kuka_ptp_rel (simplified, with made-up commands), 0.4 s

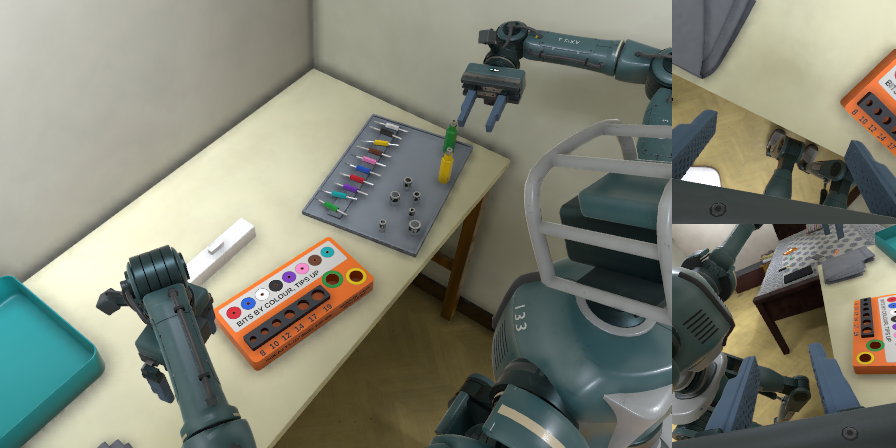R joints -22 115 16 90 7 92 -89, 379 -297 328, -18 94 -27, 98 14 -17, 43. L joints 122 54 -108 83 107 -100 42, 490 352 251, 0 0 -100, 26 -97 0, 110. Torso joints 267. Base. Camera 56 573 1060, 39 -53 -76, -80 -60 1

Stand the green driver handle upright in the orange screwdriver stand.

R: PTP_REL {A1 -12.62, A2 8.35, A3 2.03, A4 -8.94, A5 -5.07, A6 -8.34, A7 -6.50}
L: PTP_REL {A1 -0.03, A2 -0.02, A3 0.00, A4 -0.08, A5 -0.02, A6 0.00, A7 -0.06}
